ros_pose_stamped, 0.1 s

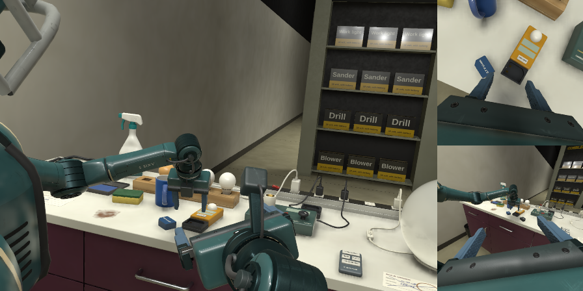R 385 -58 1162, 22 97 -11, 94 -19 28, 110. L 559 473 981, 24 38 -90, 85 -52 1, 68. Camera 147 -499 1368, 44 88 -19, 90 -44 7
right_pose: {position: {x: 0.3847, y: -0.0577, z: 1.1616}, orientation: {x: -0.511, y: -0.543, z: -0.576, w: 0.336}}
right_gripper: {position: 0.1100}
left_pose: {position: {x: 0.5591, y: 0.4728, z: 0.9814}, orientation: {x: -0.849, y: -0.477, z: -0.200, w: 0.109}}
left_gripper: {position: 0.0679}

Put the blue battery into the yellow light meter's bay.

right_pose: {position: {x: 0.3848, y: -0.0576, z: 1.1618}, orientation: {x: -0.511, y: -0.543, z: -0.576, w: 0.336}}
left_pose: {position: {x: 0.5404, y: 0.4964, z: 0.9807}, orientation: {x: -0.783, y: -0.587, z: -0.164, w: 0.120}}
